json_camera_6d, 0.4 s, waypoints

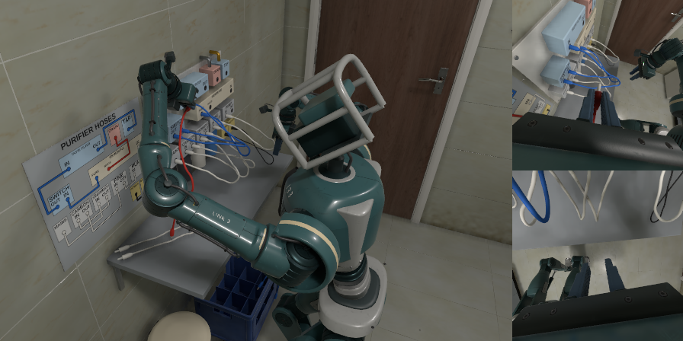R 77 -77 1395, -17 79 59, 26 -54 80, 28. L -195 -191 1107, 21 17 96, 95 18 -24, 13. Base. Camera 1763, 1 -83 -56
{"right": {"position": [0.077, -0.077, 1.395], "rotation": [-0.950, -0.292, 0.110, 0.259, -0.545, 0.797], "gripper": 0.028}, "left": {"position": [-0.195, -0.191, 1.107], "rotation": [0.211, -0.970, 0.123, 0.954, 0.177, -0.243], "gripper": 0.013}, "base": [0.000, 0.000, 0.000]}

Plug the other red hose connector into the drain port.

{"right": {"position": [0.076, -0.077, 1.395], "rotation": [-0.950, -0.292, 0.110, 0.259, -0.545, 0.797], "gripper": 0.028}, "left": {"position": [-0.199, -0.227, 1.081], "rotation": [0.120, -0.983, 0.136, 0.987, 0.103, -0.121], "gripper": 0.000}, "base": [0.000, 0.000, 0.000]}
